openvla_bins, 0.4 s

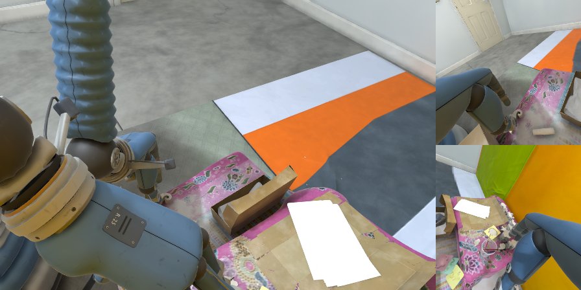R -80 206 491, -5 72 69, 97 19 -13, 154, tips 26 -17 196, 37 167 198, 7 168 200, -22 168 194. L -157 103 855, 14 69 71, 10 70 -70, 21, tips 26 -42 198, 28 -108 200, 10 -70 120, -18 -65 106. Camera 741, 5 -72 -69

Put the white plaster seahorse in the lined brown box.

128 128 128 128 128 128 255 128 128 128 128 128 128 128 128 128 128 128 128 127 144 143 128 129 129 34 128 128 128 128 128 128 128 128 128 128 128 128
